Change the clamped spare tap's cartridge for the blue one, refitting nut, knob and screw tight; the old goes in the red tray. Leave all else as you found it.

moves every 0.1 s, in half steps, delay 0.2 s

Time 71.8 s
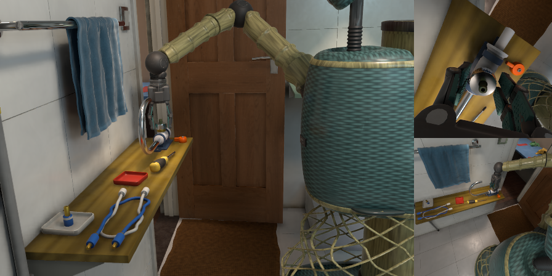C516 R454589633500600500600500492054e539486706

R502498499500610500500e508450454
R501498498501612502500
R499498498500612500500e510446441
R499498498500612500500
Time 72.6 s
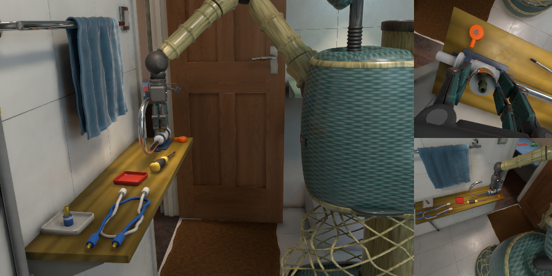C516 R455589632500600500477500403054e543463680

R500498500500614500500e504458407
R499498498501614502500
R499498498501612502500e503468401
R502498499500612500500
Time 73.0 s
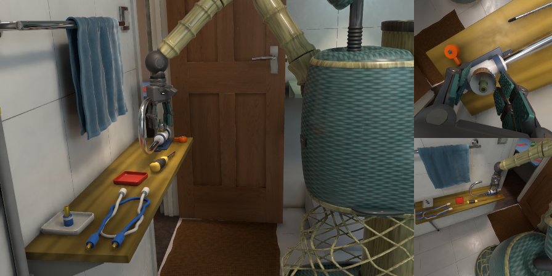C516 R454589632500600500410500455054e544454659

R502498501500614500500
R500500500500612500500e497486397
R499502498500612500500
R500504500500612500500e493500398
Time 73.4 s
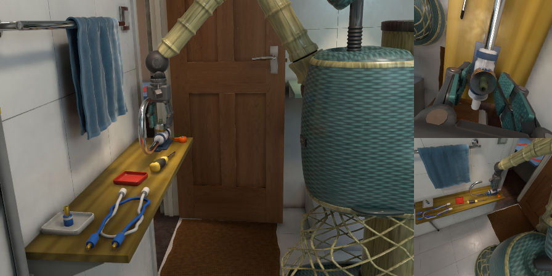C516 R455589632500600500405500530054e544450641

R500502500500614500500
R502500499501612502500
R502500499501596502500e491516390
R499500498500574500500e490520407
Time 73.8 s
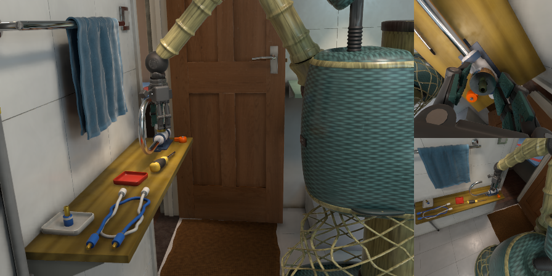C516 R454590632500600500472500596054e542451612

R500500500500544500500
R500500500500516500460
R501498502500502500460
R500500500500500500460
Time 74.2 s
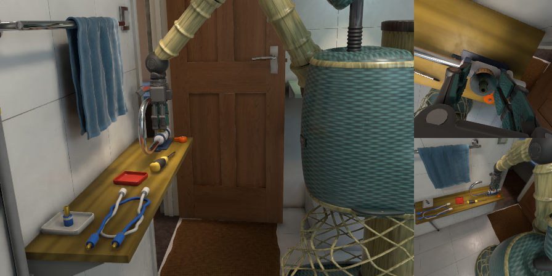C516 R454590632500600500508500600053e540453600

R500500500500500500490
R500500500500500500490
R500500500500484500490
R500500500500462500500
